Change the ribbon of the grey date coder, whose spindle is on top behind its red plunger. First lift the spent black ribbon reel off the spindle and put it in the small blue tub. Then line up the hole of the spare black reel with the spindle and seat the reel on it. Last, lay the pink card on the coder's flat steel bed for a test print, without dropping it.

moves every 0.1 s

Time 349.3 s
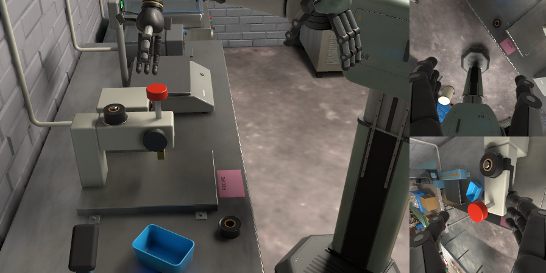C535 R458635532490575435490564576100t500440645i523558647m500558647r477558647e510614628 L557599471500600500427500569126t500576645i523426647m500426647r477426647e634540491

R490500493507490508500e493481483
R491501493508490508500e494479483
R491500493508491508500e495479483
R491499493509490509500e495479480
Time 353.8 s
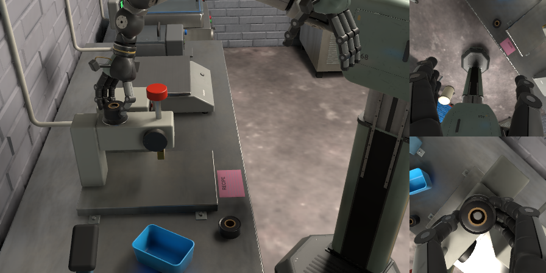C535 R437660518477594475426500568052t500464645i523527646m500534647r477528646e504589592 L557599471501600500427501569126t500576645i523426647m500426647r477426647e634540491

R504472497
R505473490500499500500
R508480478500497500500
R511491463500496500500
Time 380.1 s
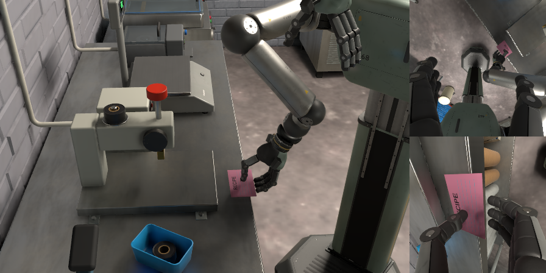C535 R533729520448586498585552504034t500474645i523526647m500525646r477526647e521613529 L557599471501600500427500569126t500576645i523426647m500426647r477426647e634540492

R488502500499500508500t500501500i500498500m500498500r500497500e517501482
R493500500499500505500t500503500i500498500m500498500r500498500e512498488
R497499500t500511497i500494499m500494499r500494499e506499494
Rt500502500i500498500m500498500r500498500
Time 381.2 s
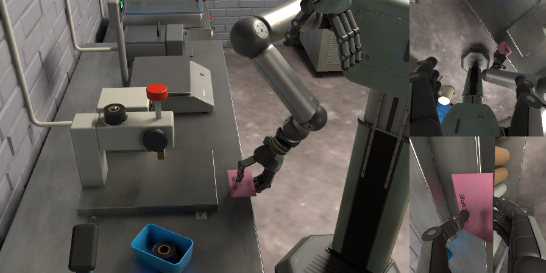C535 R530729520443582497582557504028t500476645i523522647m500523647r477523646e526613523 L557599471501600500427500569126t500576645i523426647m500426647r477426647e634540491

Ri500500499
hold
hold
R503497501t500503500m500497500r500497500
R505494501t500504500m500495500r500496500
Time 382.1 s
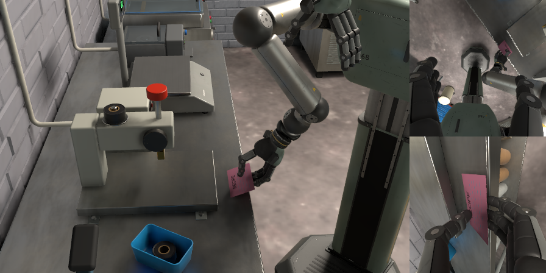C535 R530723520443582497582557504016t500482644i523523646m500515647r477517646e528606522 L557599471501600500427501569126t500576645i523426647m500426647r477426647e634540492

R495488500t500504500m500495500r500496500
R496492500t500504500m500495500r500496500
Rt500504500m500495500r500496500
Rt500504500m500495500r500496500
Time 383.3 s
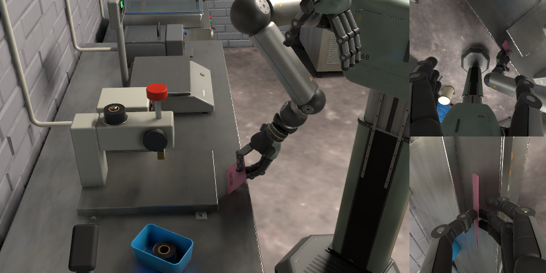C535 R526716520443582497582557504000t500490644i523521646m500506647r477506645e527598525 L557599471501600500427500569126t500576645i523426647m500426647r477426647e634540491

R485467500t500507497m500494498
R475469501t500506498m500493498
R464476501m500493497
R455487502500500502500m500492497e474493543
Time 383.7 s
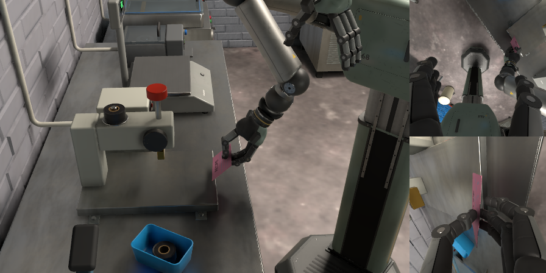C535 R513704520443582497582557504000t500491644i523520645m500507647r477505645e519586540 L557599471501600500427500569126t500576645i523426647m500426647r477426647e634540491

R449497502500501503500e472506543
R448503502500501506500e474518536
R453506502500500508500e480524526
R463511502500500508500e483530519
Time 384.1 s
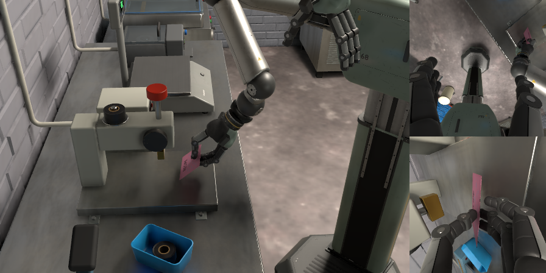C535 R491706521436577497577564503000t500491644i523520645m500507647r477505645e509592556 L556599471501600500427501569126t500576645i523426647m500426647r477426647e634540492

R476513501500500505500e488528512
R487514500500499503500e491523510
R493512500e493521509
R498507500e495515507
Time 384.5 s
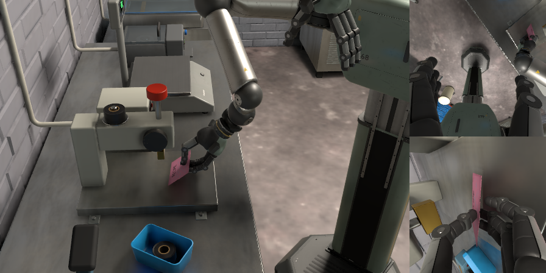C535 R485712521433575497574567504000t500491644i523520645m500507647r477505645e504602561 L557599471501600500427500569126t500576645i523426647m500426647r477426647e634540492

Re498505503
hold
hold
hold
hold
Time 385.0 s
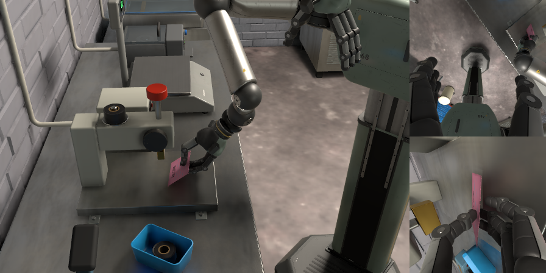C535 R485712521433575497574567504000t500491644i523520645m500507647r477505645e504603562 L557599471501600500427501569126t500576645i523426647m500426647r477426647e634540491

hold
R502499500
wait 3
Rt500503499m500496499
Rt500499500m500499500r500499500
Ri500501500m500501500r500501500
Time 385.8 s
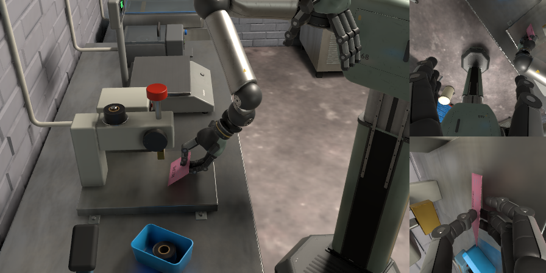C535 R485713521433575497574567504000t500490644i523520645m500507648r477505645e504603562 L557599471501600500427501569126t500576645i523426647m500426647r477426647e634540491

Rt500499500
Ri500502500m500501500r500502500
Rt500499500i500502500m500501500r500502500
Rt500497500i500503500m500503500r500503500
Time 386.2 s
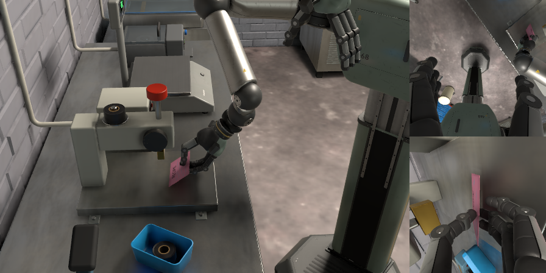C535 R485713521433575497574567504002t500489645i523521645m500508648r477507645e504603562 L557599471501600500427501569126t500576645i523426647m500426647r477426647e634540491

Ri500501500
Rt500496500m500504499r500505500
Ri500500501m500505499r500505501
R502494500t500497500r500505501
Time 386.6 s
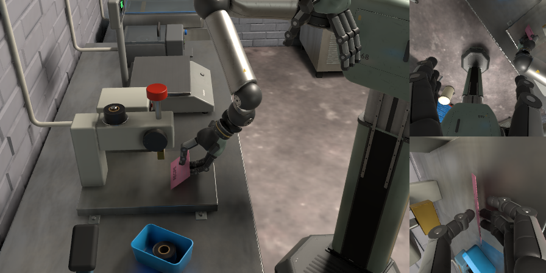C535 R485713521433575497574567504009t500485645i523523646m500512647r477512645e504603562 L557599471501600500427501569126t500576645i523426647m500426647r477426647e634540491

R502485500i500499501
R506490500i500498500
R514506500i500497500
R516518500i500497500
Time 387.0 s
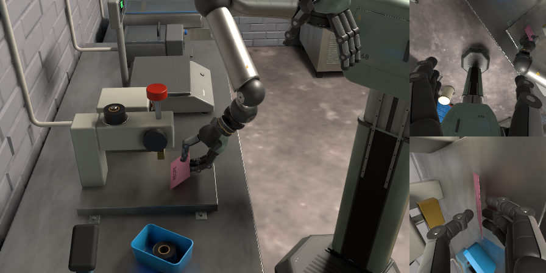C535 R488711521433575497574567504014t500484645i523521646m500515647r477514646e504603561 L557599472501600500427501569126t500576645i523426647m500426647r477426647e634540491

R512520500i500497500
R512515500i500497500
R517506501i500497500
R517500501i500497500
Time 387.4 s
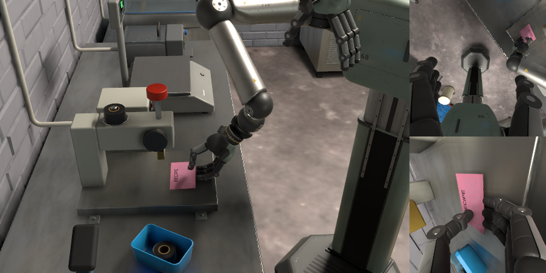C535 R493717521433575497574567504014t500484645i523517646m500515647r477514646e506608555 L557599471501600500427501569126t500576645i523426647m500426647r477426647e634540491

R509499501
hold
Ri500499500
hold
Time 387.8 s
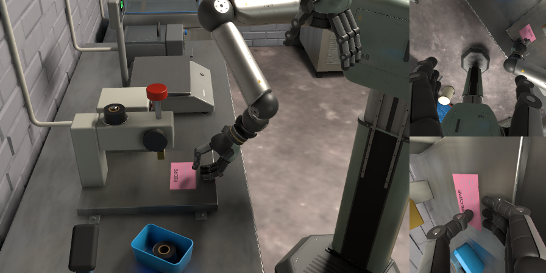C535 R495717521433575497574567504014t500484645i523516646m500515647r477514646e506609553 L557599471501600500427501569126t500576645i523426647m500426647r477426647e634540491

hold
R503494500t500498500i500502500m500502500r500503500
R505488500t500494500i500506500m500506500r500506500
R508480500500500497500t500491500i500509500m500509500r500509500e499484508
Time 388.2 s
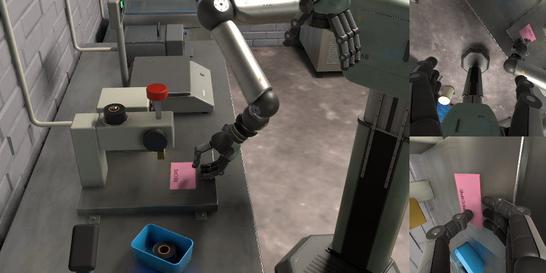C535 R496715521433575497575567504017t500482645i523517646m500517647r477517646e506607553 L557599471501600500427501569126t500576645i523426647m500426647r477426647e634540491

R510474501500501493500t500489500i500511500m500511500r500511500e497475518
R511473501501501489500t500488500i500511500m500511500r500512500
R511476501501500487500t500488500i500511500m500512500r500512500
R509482501500500490500t500490500i500509500m500509500r500509500
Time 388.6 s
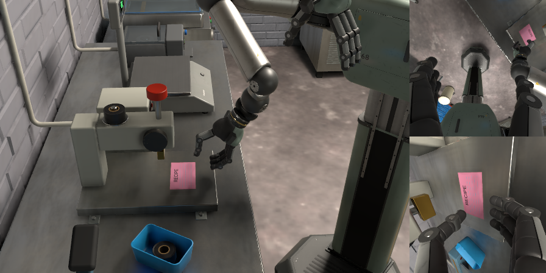C535 R500705521445583498583555504043t500469645i523530646m500530647r477530646e505597564 L557599471501600500427501569126t500576645i523426647m500426647r477426647e634540492

R506489500500500493500m500506500
R504495499
R502497499500500499500
hold
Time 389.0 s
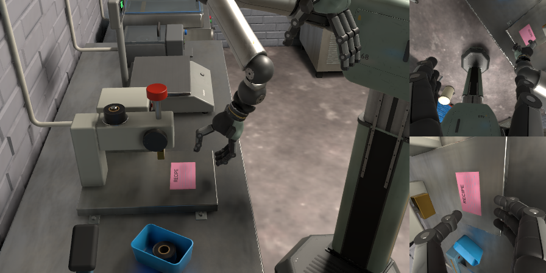C535 R501702521450587498587550504055t500463645i523535646m500536647r477535646e504595569 L557599471501600500427501569126t500576645i523426647m500426647r477426647e634540491

hold
hold
hold
hold
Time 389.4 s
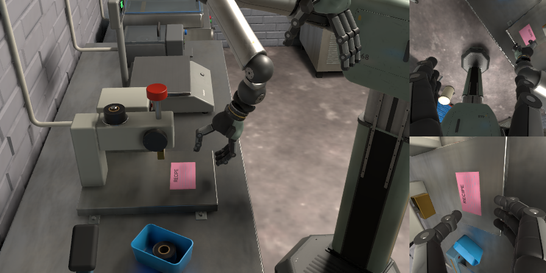C535 R501702521450587498587550504055t500463645i523535646m500536647r477535646e504595570 L557599471501600500427501569126t500576645i523426647m500426647r477426647e634540491

R501500501
hold
hold
hold
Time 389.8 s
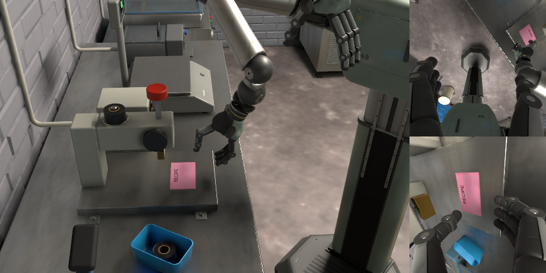C535 R501703522450587498587550504055t500463645i523535646m500536647r477535646e504595570 L557599471501600500427501569126t500576645i523426647m500426647r477426647e634540491

hold
hold
hold
hold
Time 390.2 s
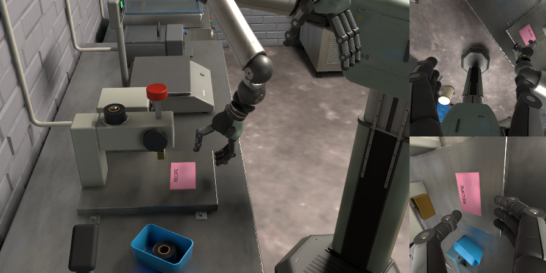C535 R501702522450587498587550504055t500463645i523535646m500536647r477535646e504595570 L557599471501600500427501569126t500576645i523426647m500426647r477426647e634540491

hold
hold
hold
hold
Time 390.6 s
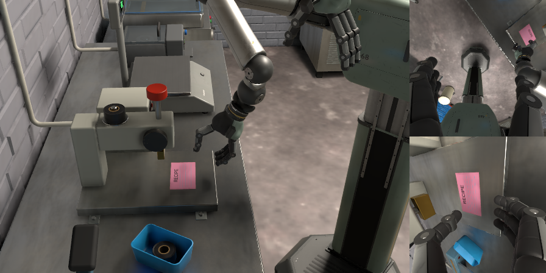C535 R501702522450587498587550504055t500463645i523535646m500536647r477535646e504595570 L557599471501600500427501569126t500576645i523426647m500426647r477426647e634540491

done
